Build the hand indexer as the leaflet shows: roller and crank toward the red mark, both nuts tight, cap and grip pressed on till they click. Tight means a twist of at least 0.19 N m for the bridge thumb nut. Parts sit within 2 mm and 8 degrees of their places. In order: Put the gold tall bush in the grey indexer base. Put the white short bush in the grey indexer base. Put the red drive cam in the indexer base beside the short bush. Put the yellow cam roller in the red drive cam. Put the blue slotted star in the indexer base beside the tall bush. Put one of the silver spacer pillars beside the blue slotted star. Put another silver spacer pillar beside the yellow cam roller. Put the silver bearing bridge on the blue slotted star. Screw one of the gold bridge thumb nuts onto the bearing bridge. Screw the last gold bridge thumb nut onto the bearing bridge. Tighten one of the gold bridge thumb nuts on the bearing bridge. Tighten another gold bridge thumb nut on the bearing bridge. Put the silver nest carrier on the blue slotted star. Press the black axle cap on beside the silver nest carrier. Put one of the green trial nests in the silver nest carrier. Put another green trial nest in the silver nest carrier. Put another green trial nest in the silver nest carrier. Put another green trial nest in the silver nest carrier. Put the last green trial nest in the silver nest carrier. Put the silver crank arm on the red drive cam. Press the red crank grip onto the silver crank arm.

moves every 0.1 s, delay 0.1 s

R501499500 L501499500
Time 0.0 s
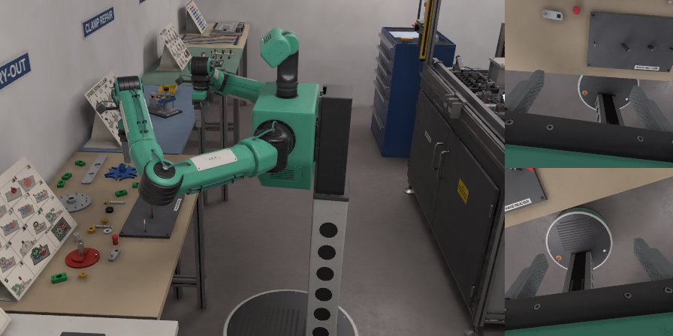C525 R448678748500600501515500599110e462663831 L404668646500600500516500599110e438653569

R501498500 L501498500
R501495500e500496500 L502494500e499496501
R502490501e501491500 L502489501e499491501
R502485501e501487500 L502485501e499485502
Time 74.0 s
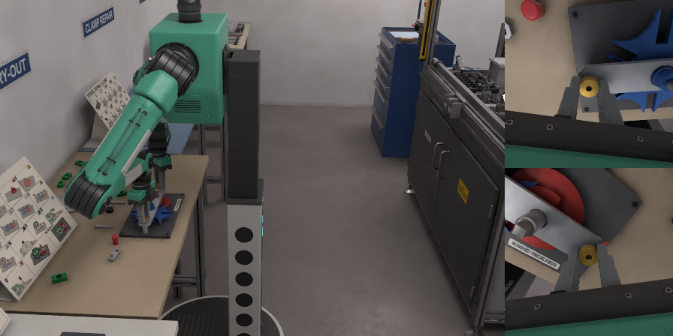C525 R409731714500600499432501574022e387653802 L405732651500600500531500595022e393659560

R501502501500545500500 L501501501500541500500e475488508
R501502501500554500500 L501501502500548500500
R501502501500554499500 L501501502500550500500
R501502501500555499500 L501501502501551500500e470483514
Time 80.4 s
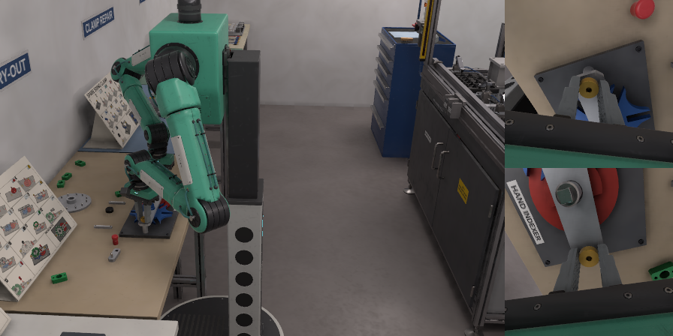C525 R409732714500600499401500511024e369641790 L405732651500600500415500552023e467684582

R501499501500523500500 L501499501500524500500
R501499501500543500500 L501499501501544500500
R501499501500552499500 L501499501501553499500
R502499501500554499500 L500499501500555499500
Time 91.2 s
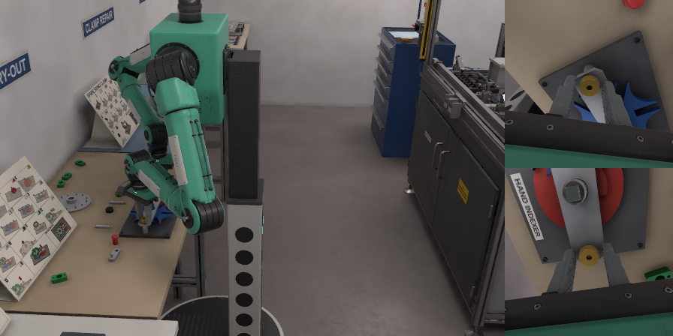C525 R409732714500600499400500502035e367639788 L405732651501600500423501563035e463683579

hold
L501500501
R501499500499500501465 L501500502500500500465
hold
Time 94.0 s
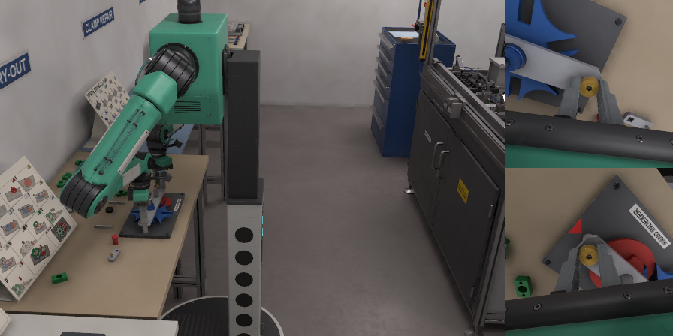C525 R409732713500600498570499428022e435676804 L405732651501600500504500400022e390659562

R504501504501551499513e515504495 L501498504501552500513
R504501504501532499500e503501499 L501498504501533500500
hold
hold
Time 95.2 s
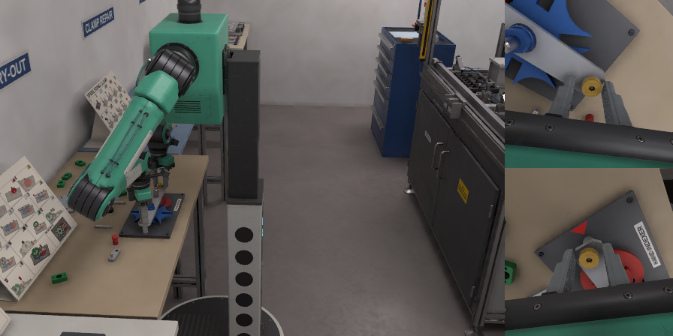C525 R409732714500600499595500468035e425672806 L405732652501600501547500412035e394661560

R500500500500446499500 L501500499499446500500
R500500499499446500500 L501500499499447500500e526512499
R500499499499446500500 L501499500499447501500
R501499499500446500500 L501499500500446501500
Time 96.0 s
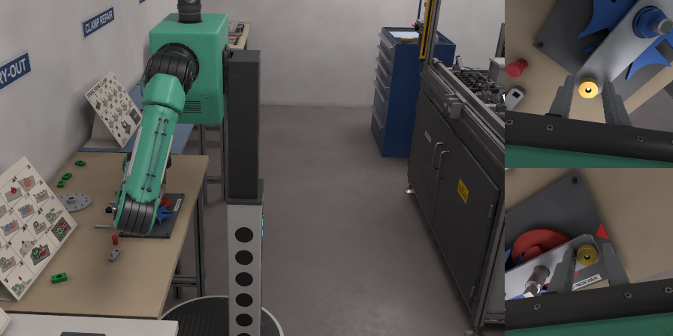C525 R410732714499600499523501597035e396659805 L405732652501600501584499554035e422672560

R501499499500446499500 L501499500500447501500
R501499499500446500500 L501500500500446501500e534511511
R501499499500446500500 L501500499499446500500
R501499500500446500500 L501499500499446500500
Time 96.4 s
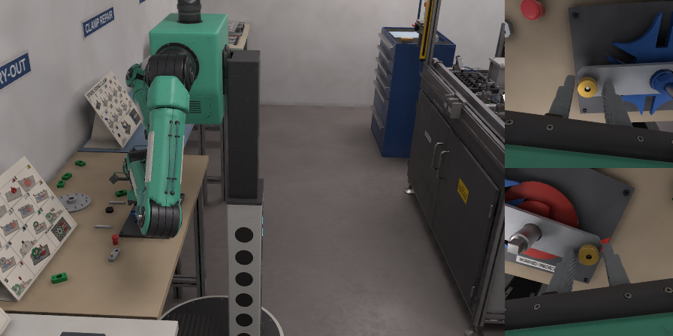C525 R410732714500600499436501577035e377647796 L405732652501600500508499600035e441679565

R500499500500446500500e480484485 L502499500500446501500
R501499500501446501500e489492491 L502500500500446501500
R502500500500449501500 L502500500499450501500
R501500500500468500500e485488486 L501500500499469501500
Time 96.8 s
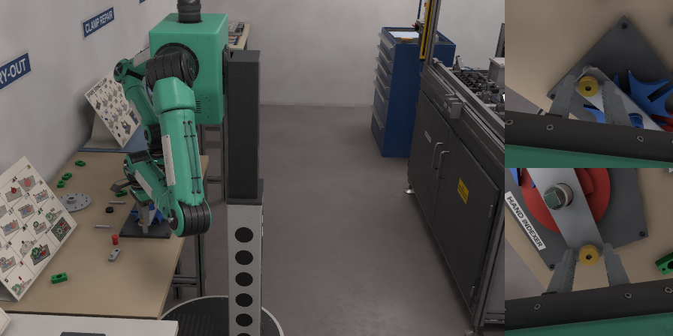C525 R410732714500600498400500507035e368641789 L405732652501600501434500575035e460683575

hold
L500499500
hold
R501499500500500500465 L502499501500500500465
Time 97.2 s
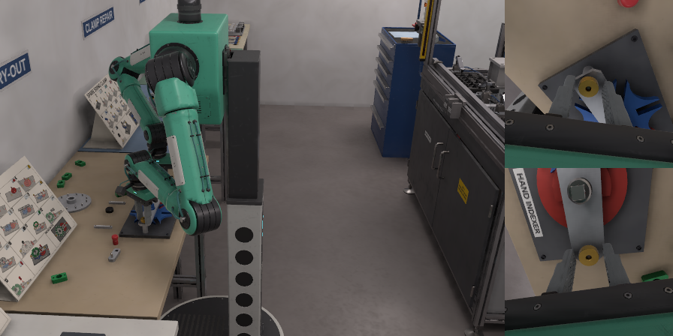C525 R409732714500600499400500497035e367639788 L405732651500600500427500568035e462683577

hold
hold
hold
R501499500500504500500 L501500500500504500500
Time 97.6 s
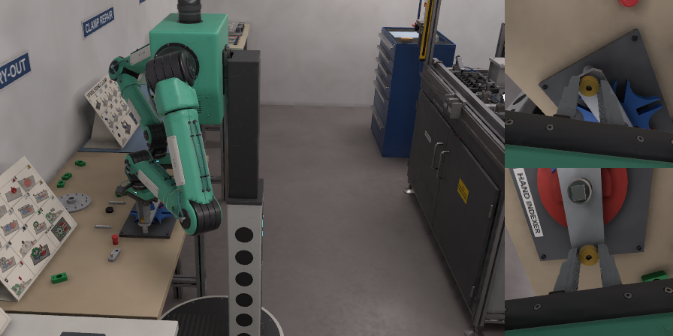C525 R409732714500600499400500497024e367639788 L405732652500600500427500568024e462683577

R501499500500523500500 L500500501500524500500
R501499500500543500500 L500500501500544500500e461494475
R501499501500552500500 L500499501501553500500
R501499501500554500500 L500499501501555499500
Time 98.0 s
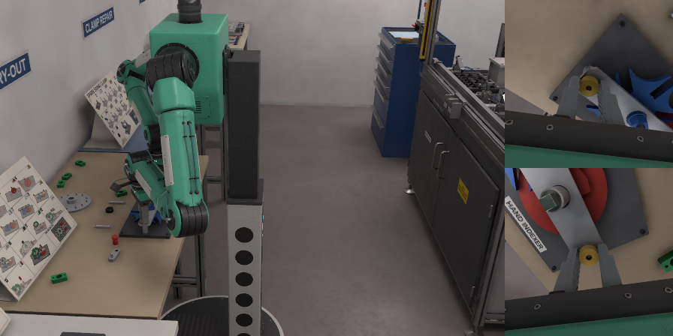C525 R409732714500600499408500540024e373644793 L405732651500600500463500593024e454682572

R502500501500554500500 L500499502500555500500
R502500501500554500500 L500499502501556500500
R502500502500553500500 L500499502501555500500
R502500502500554500500 L500499502501555500500e459487489
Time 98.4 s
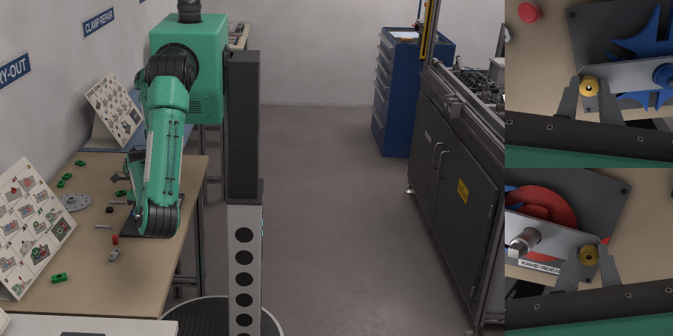C525 R409732714499600499476501597024e392656803 L405732651501600500553500585024e432676562

R502500502500554500500 L500499502501555500500
R502500502500554500500 L500499503501556500500
R502500502500553500500 L500499503501555500500
R503500502500553500500 L500499503501555500500
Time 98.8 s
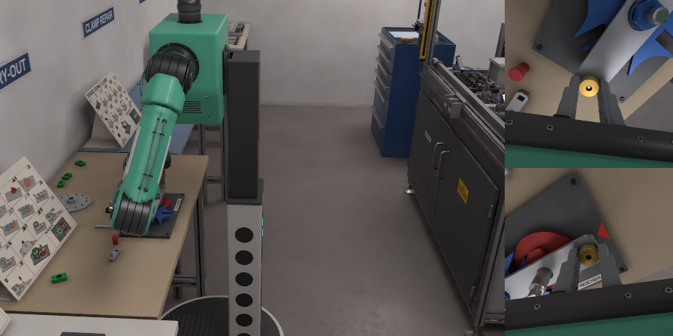C525 R409732714499600499546501589024e403662806 L405732651500600500596500528024e420672559

R503500502500554500500 L500499503501556499500
R503500503500553500500 L500499503501555499500
R503500503500553500500 L500499504501555500500
R503500503500554499500 L500499504501556500500e465484504
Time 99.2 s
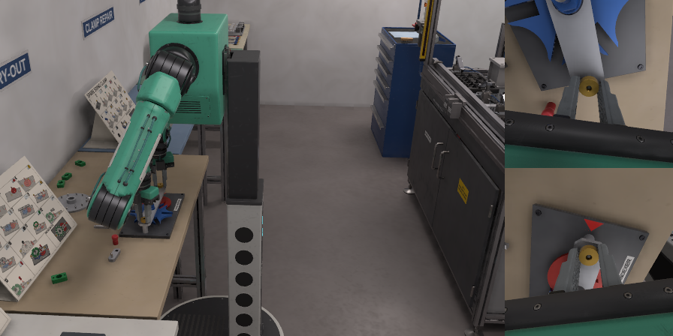C525 R409732713500600499598501517024e420670807 L405732651501600500579500439024e403665559

R503500503500554499500 L500499504501556500500e464483506
R503500503501554499500e537514492 L500498504501555500500
R503500503501554499500 L500498504501556500500
R504500503501554500500 L501498504501556500500
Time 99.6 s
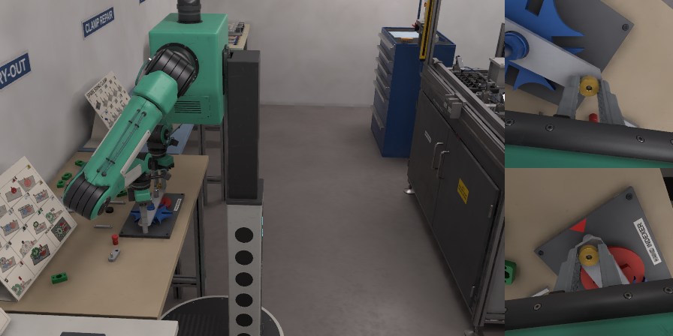C525 R409732713500600499585499448024e432675805 L405732651501600500518500402024e392659561

R504500503501554500500e526509491 L501498505501556500500
R503500503501550499511e511504496 L501498505501552500511
R503500503501531499500 L501498504501532500500
R502500502500511500500e499500500 L500499503501512500500
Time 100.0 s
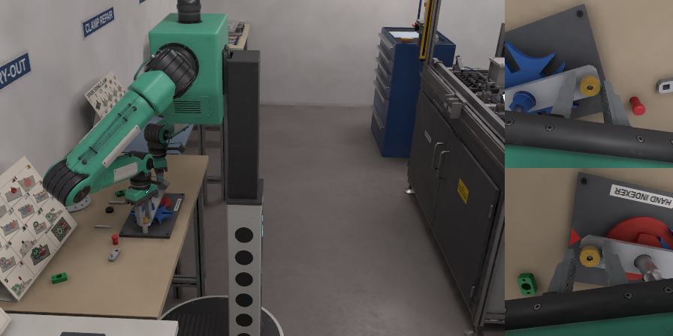C525 R409732714500600499526499404035e443678802 L405732651500600500444500417035e378652566

hold
R501499499500496500500 L501499499500496500500
R500499499500479500500 L501499499500478500500
R500499499500460500500 L501500499500459500500
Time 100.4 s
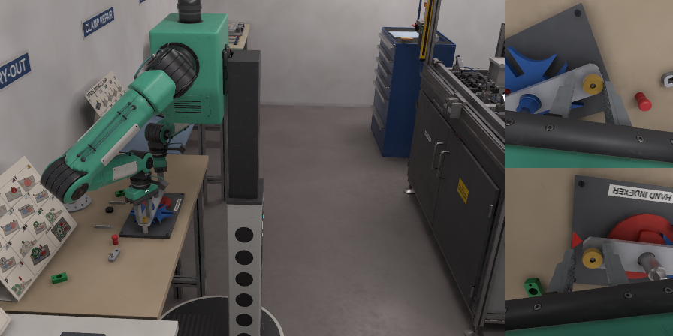C525 R410732714500600499528498404035e443678802 L405732652501600500446501416035e377651567

R501499500500451500500 L500500500500449500500
R501499500500450500500 L500500499499448500500
R500499500499450500500 L501499500499448500500
R500500500499450500500 L501499500500448501500
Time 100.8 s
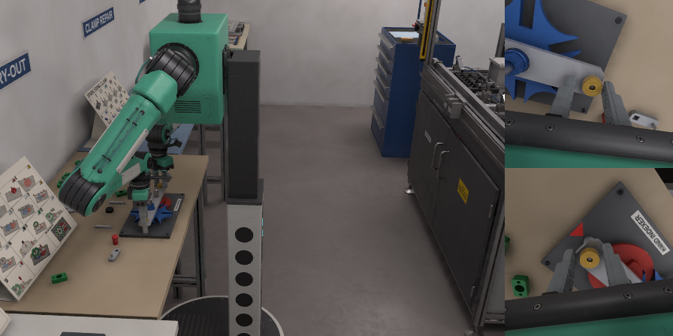C525 R409732714500600499590500456035e426673806 L405732652501600500528500404035e392660561

R501500499500451500500 L501500499500449501500
R501499499500450500500 L501500499500449500500
R500499499500450499500 L501500499499448500500
R500499500500450499500 L501500500499448501500
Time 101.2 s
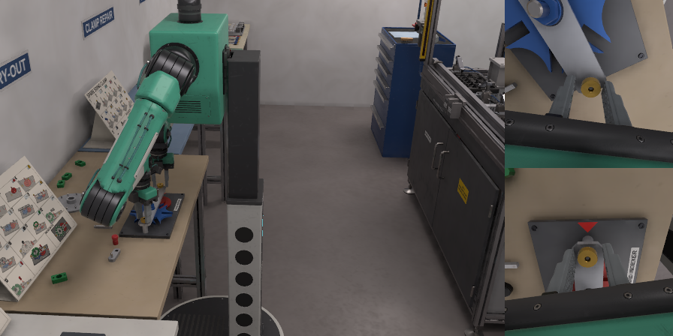C525 R409732714499600499598501521035e416669807 L405732652501600501582500443035e402664559

R500499500499450500500 L501500500500449501500
R501499500499451500500 L501499500500449500500e527511500
R501499499500450500500 L501499500500448500500
R501499499500451500500 L501499500500449501500
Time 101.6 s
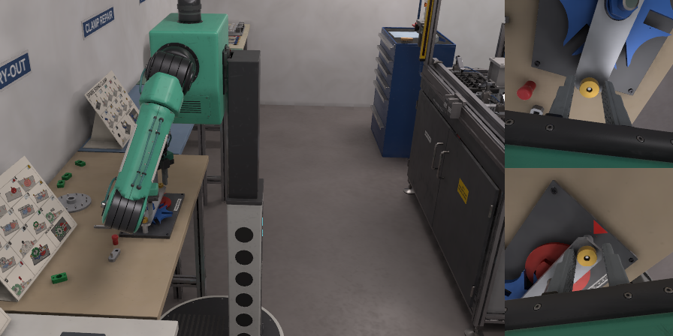C525 R409732714499600499557501582035e403662806 L405732652501600501598499519035e415670559

R501499499500450500500 L502500500499449501500
R501499499500450500500e465480488 L502500500499448500500
R500499500500450500500 L501500500500448500500
R500499500501451499500 L501499500500449501500
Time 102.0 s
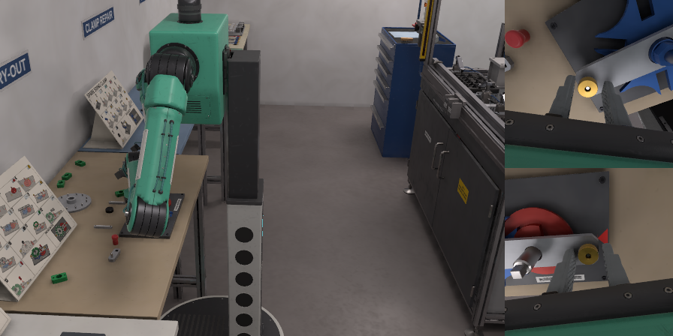C525 R409732714499600499484501599035e389655802 L405732652501600501557499582035e429675561

R501499499501450500500 L501499499499448501500e534510513
R501499499500450500500 L501500500499448501500
R501499500500450500500e476481484 L501500500499449501500
R500500500500451500500e481485486 L502499500500449501500
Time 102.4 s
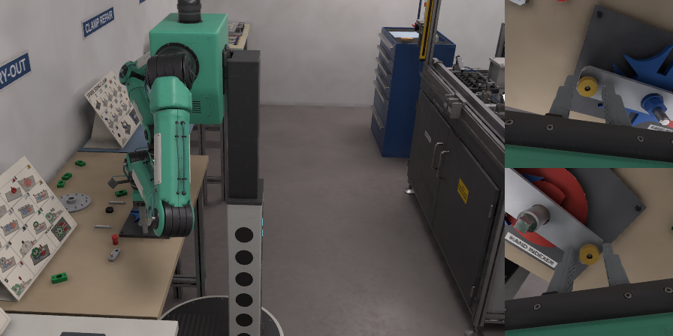C525 R409732714500600499415500552035e373644793 L405732652501600500471500596035e449681569

R501500499500451500500 L502499500500449501500
R501499499500454500500 L501500500499452500500
R501499500500471500500 L501500500499470500500
hold
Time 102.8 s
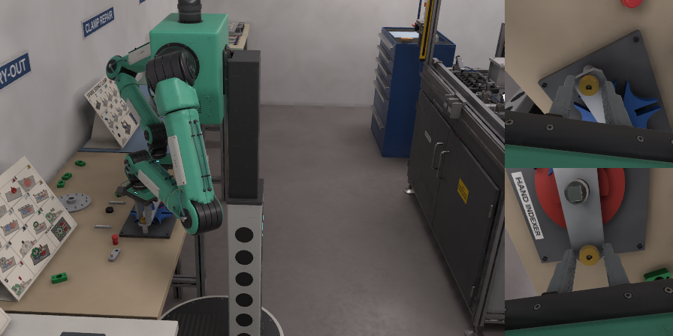C525 R409732714500600498400500495035e365638786 L405732652501600500421501561035e462683578

hold
R501499500
R501499500500500500500
L500499499
hold
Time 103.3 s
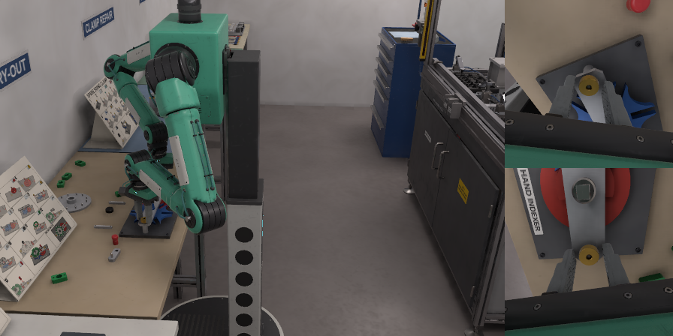C525 R409732714500600499400500492035e363636784 L405732652501600500419501559035e465684580

hold
R500499500500500500465 L501499500500500500465
hold
hold
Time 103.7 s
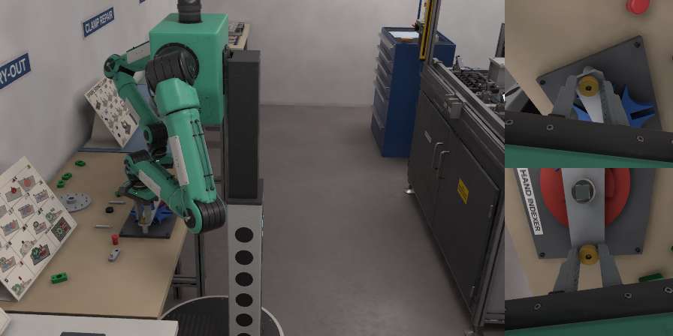C525 R409732714500600499400500492023e363636784 L405732651501600500419501559024e465684580

hold
R501499500500504501500 L501500500500502500500
R501500500500521500500 L501500501500514500500e486498488
R501500500500539500500 L501500501501527500500
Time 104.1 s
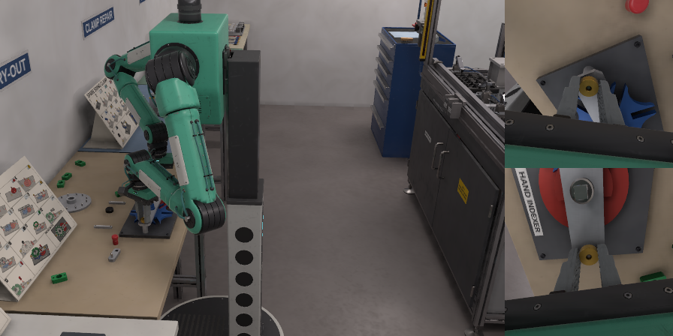C525 R409732714500600499400500499022e364636785 L405732651501600500421501562023e464683580

R501500501500548500500 L500500501501532500500
R501500501500550499500 L500500500500533500500
R501500501500550499500 L500500500500534500500
R501500502500550500500 L500500500501534500500
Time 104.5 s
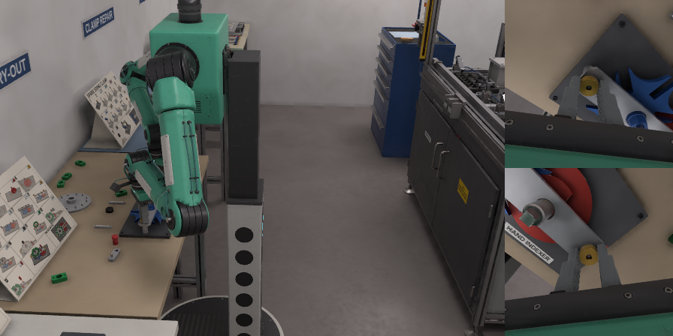C525 R409732714500600499430501572022e379648797 L405732651500600500465500594022e451681570

R502500502500550500500 L500499501501534500500e471494485
R502500502500550499500 L500499501500534500500
R502500502500550499500 L500499501500534500500
R502500502500549500500 L500499501500533500500
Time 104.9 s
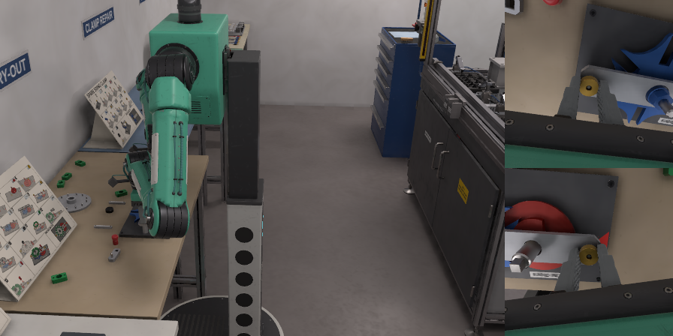C525 R409732714500600499489501599022e390655803 L405732651501600500509500600022e442679566

R502500502500549500500 L500499501500533500500
R502500502500550500500 L500499501501534500500
R502500503500550500500 L500499501501534500500
R502500503500550499500 L500499501500534500500e474491494
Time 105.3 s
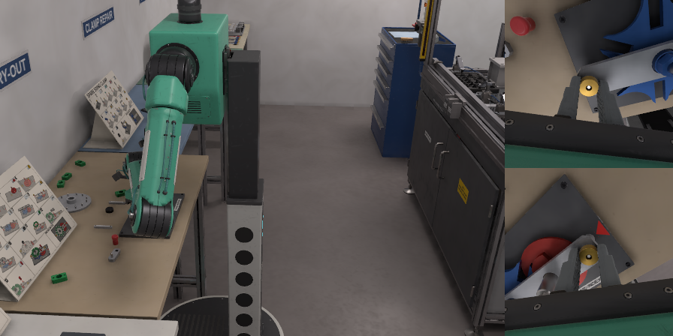C525 R409732714499600499568501574022e406664807 L405732651501600500562499579022e430675561

R503500503501549499500 L500499501500534500500
R503500503501550500500 L499499502501534500500
R503500503501550500500 L500499502501533500500
R503500503501545499513 L500499502500531500500
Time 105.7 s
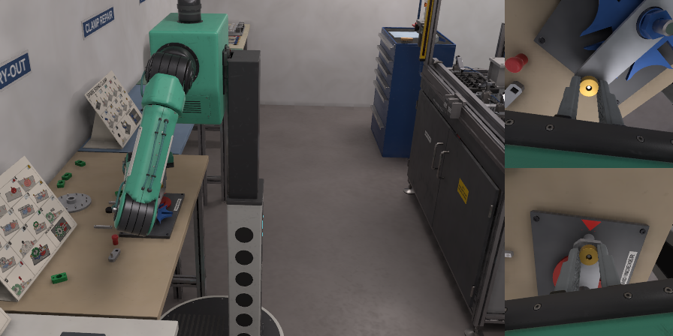C525 R409732713500600498599501516022e416668807 L405732651501600500590499544022e422672560

R503500503501528499500 L500499502500519500500
L500499502500507500500
hold
R500500499500497500500
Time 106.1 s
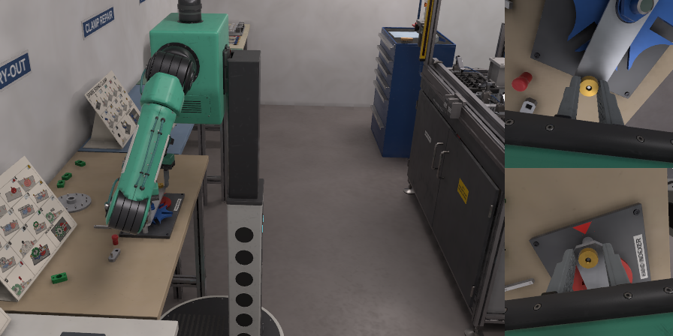C525 R410732714500600499598499482035e424671807 L405732651501600500598499522022e417670559

R500500499500480500500
R501499500500462500500
R500499500499455500500
R500499500499453500500
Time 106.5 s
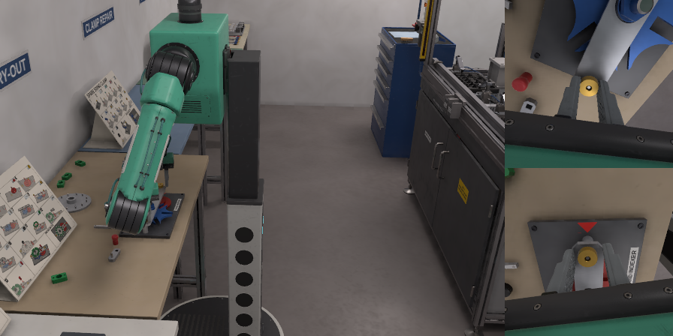C525 R409732714500600499596500528035e416668807 L405732651501600500598499521022e417671559

R500499500500453500500
R501499500500453500500
R501500500500453500500
R501500501500453500500
